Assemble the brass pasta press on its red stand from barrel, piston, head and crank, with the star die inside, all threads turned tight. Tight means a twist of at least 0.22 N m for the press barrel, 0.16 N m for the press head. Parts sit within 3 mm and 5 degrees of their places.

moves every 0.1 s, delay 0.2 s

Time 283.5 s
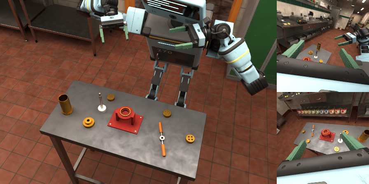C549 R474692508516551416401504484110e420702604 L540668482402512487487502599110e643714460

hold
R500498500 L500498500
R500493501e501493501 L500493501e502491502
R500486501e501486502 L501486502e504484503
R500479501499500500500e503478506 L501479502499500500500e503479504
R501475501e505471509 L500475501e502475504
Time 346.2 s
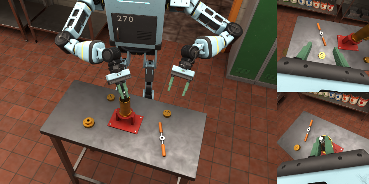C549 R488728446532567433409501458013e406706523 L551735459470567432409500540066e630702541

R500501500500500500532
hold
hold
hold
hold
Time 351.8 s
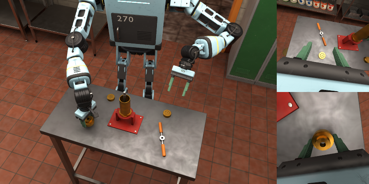C549 R437775444500600500449500414061e420702517 L551735459470567432409500540066e630702541

R507445501501481500500
R513447501501481500500
R520449501500481501500
R527452501500481501500
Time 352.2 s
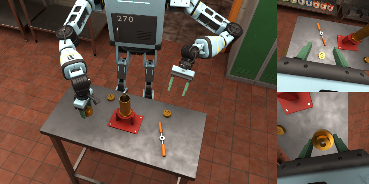C549 R439753444500600500473500404061e412692516 L551735459470567432409500540066e630702541

R533456501501481500500
R538460502500482500500
R540463502500482500500
R542468503500481500500
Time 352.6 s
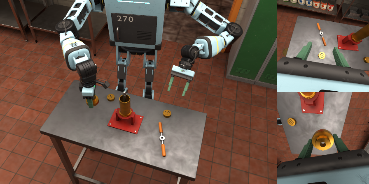C549 R450732445499600500502500400061e415681514 L551735459470567432409500540066e630702541

R544473503500481500500
R545480503500482500500
R543486504500483500500
R538495504500486501500
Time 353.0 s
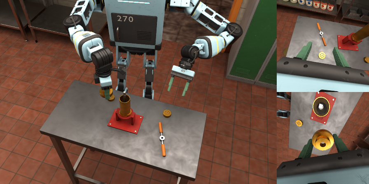C549 R468718446499600500531500405061e428673511 L551735459470567432409500540066e630702541

R531501503499490500500
R519506502499494500500
R508508501500498500500
R502506500
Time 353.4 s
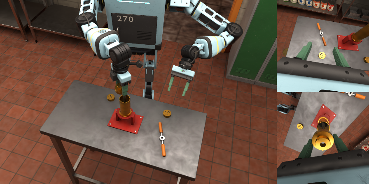C549 R485715448499600499550500414061e442671511 L551735459470567432409500540066e630702541

hold
hold
R500505500
R499510500
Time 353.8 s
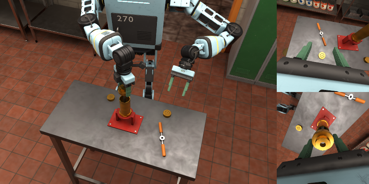C549 R487718448499600499552500414061e443672511 L551735459470567432409500540066e630702541

R499512500
R500511500
R500511500
R500511500
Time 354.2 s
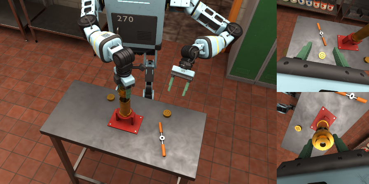C549 R487721448499600499552500414061e443674511 L551735459470567432409500540066e630702541

R500511500
R500512501
R500511501
R500510500
